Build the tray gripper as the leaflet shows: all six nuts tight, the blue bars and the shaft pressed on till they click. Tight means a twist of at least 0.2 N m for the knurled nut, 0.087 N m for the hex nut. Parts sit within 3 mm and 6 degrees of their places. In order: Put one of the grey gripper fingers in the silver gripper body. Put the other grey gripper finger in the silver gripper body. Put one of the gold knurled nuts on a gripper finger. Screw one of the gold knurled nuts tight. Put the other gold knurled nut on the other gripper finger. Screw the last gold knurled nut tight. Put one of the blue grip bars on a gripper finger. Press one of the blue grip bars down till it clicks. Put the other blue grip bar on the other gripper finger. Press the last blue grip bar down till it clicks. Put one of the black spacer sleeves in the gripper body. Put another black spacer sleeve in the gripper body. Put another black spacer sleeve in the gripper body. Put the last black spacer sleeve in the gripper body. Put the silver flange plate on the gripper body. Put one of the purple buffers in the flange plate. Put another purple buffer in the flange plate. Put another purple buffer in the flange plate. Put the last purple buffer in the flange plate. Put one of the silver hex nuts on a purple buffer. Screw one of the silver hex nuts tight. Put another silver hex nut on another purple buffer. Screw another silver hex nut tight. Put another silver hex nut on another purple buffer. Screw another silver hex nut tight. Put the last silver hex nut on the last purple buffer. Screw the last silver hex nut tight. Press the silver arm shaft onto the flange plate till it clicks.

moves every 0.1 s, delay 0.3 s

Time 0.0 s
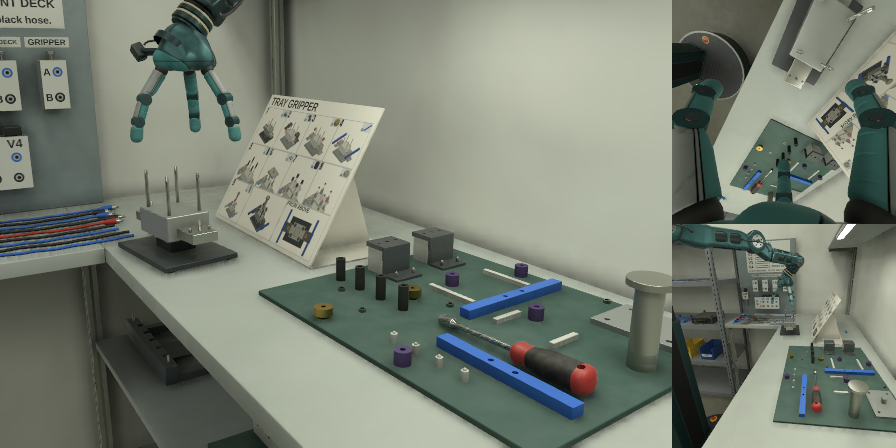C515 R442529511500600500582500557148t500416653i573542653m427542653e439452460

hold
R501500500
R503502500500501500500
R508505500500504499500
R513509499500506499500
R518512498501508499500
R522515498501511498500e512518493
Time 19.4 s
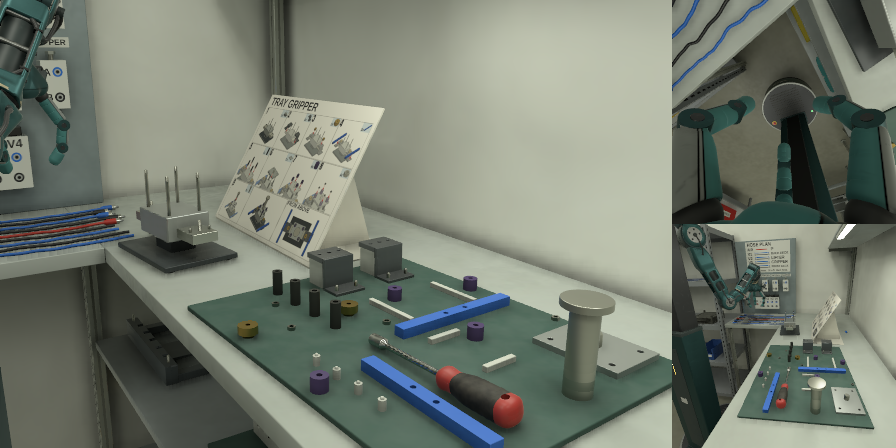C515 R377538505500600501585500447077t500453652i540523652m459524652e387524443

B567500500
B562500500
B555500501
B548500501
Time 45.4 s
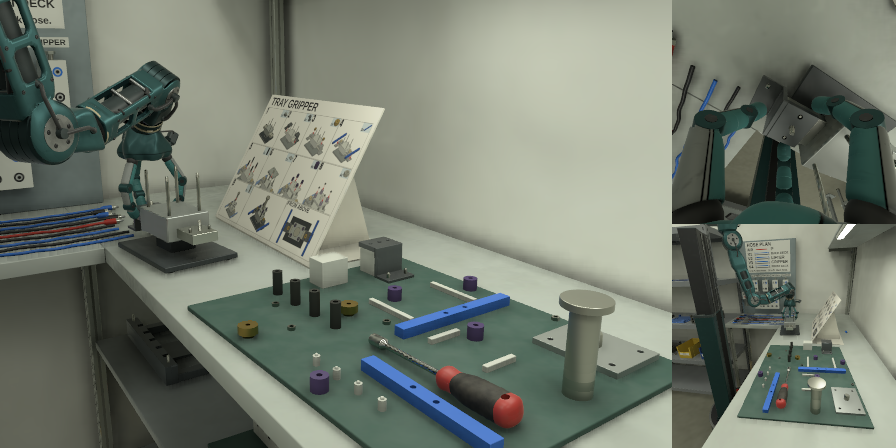C515 R411571557500600500563500423071t500464652i542524652m460523652e393526486

Ri497498500m503498500
Ri496498500
hold
hold
hold
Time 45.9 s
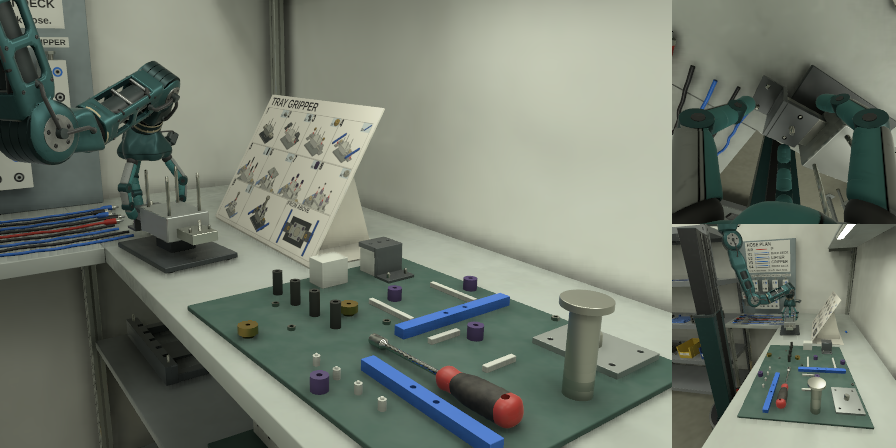C515 R411571557500600500563500423081t500453653i544525653m458524652e393526486

R500490500
R500478500
R500463500501500500500
R500453500502500499500
R501446499502500499500
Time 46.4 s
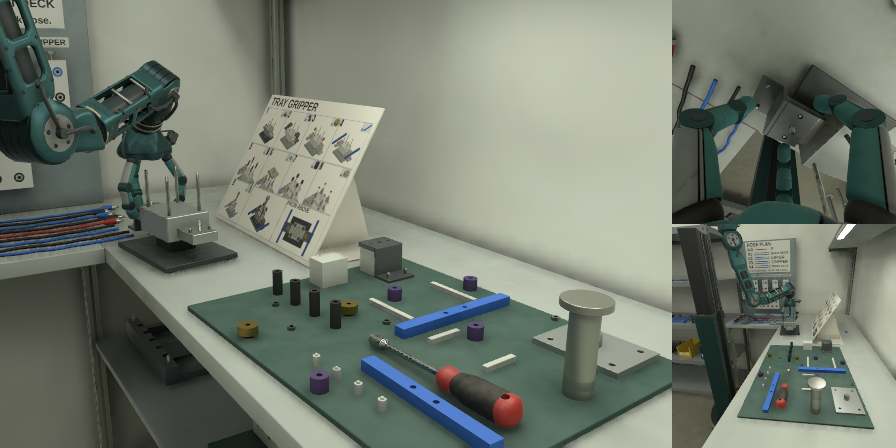C515 R411569557500600500563500423078t500453653i541524653m459524652e393526486

R504446494502502499500
R513456481502507500500
R522471467503513500500
R528486457503517499500
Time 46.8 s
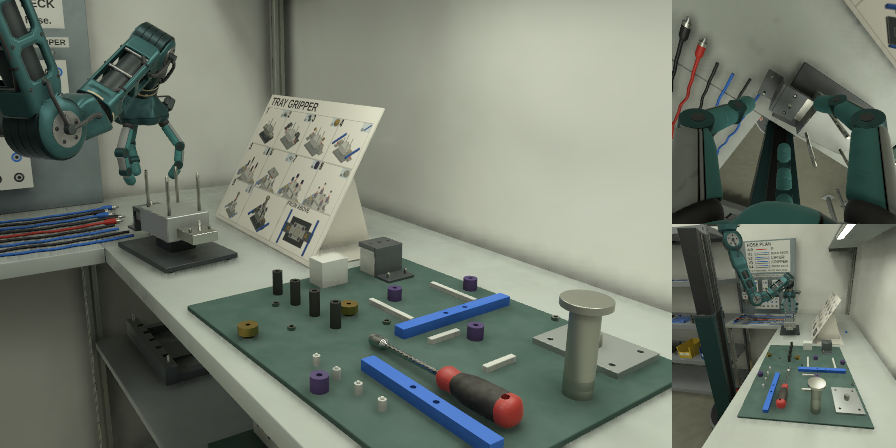C515 R411551557501600502563501423078t500453653i541524653m459524652e395525490

R531495453503519499500
R532500451502519498500
R532501452501519498500
R531501452501519498500
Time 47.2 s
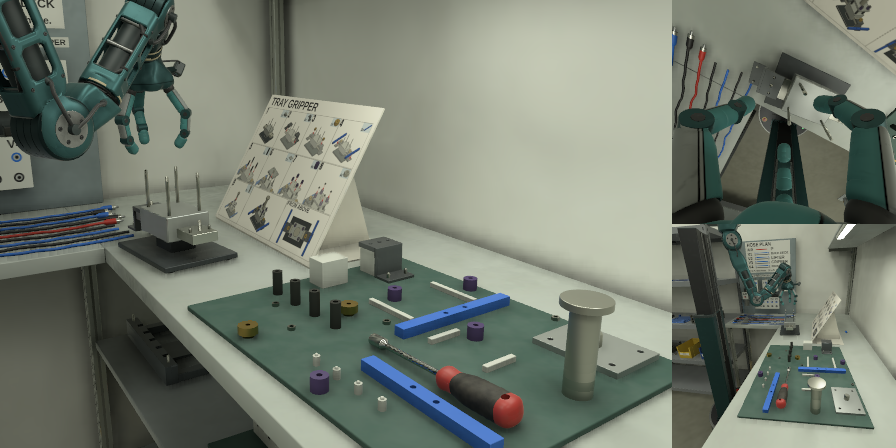C515 R419538546503600507550505414078t500453653i541524653m459524652e398526487

R532501453501520498500
R532501454501520498500
R532501455500520498500
R533501456500519498500
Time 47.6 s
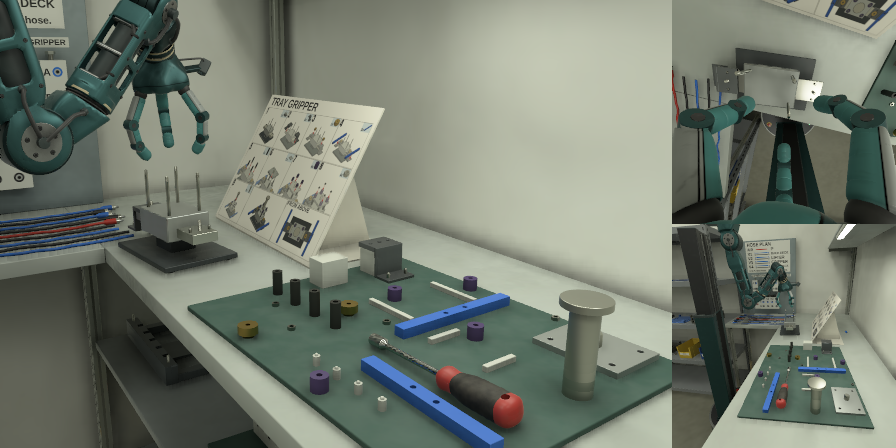C515 R432537526507599509525507404078t500453653i541524653m459524652e395528475

R533501458499519499500
R533501459498520500500
R533500459498520502500
R534500459498520502500
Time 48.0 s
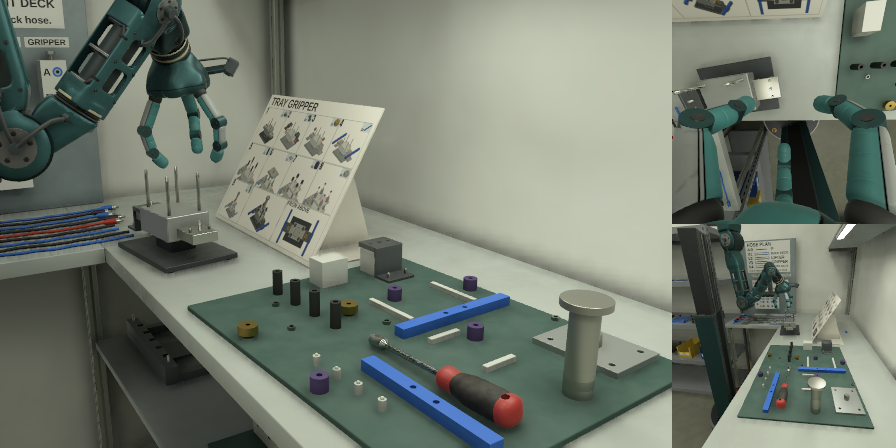C515 R445537507512599509498509400078t500453653i541524653m459524652e393529470

R536500459498519502500
R540501460498518503500
R544500462499517504500
R548500466499514504500
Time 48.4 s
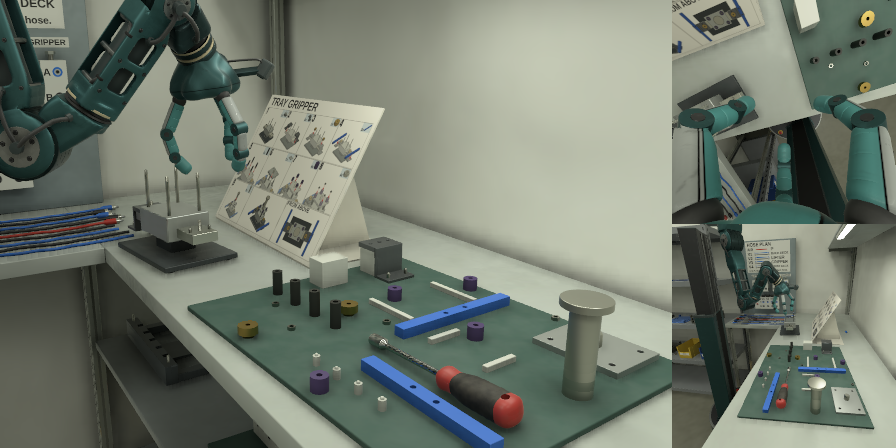C515 R458537490511599504470507405078t500453653i541524653m459524652e399528468

R550500469499512504500
R551500472499510504500
R552499474499509503500
R553496481499507502500
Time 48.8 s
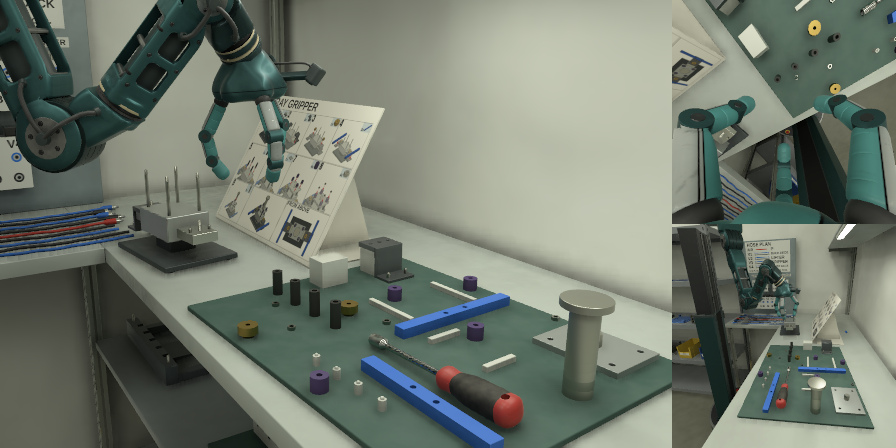C515 R475537474506600501448504414078t500453653i541524653m459524652e413524463

R553491490500505501500
R546482510500501500500
R536475529500496499500
R526473544499493499500
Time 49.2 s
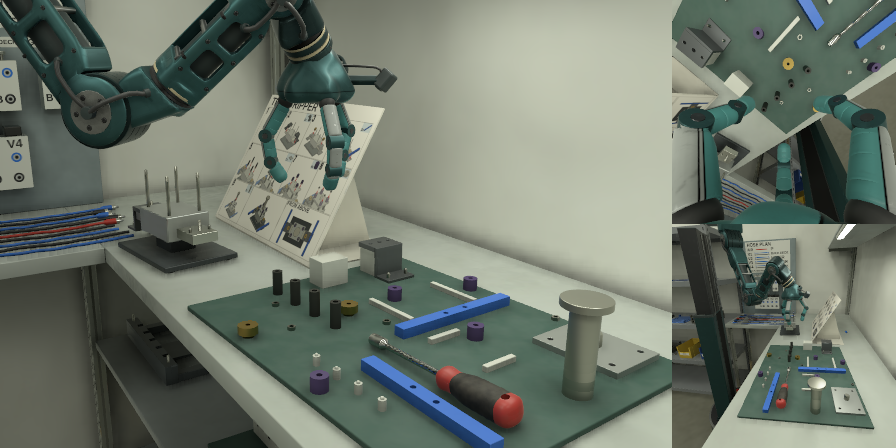C515 R496537463500600500438500422078t500453653i541524653m459524652e430515459

R519476550499491499500
R515482554500491499500
R513489555501491499500
R511499554501491499500
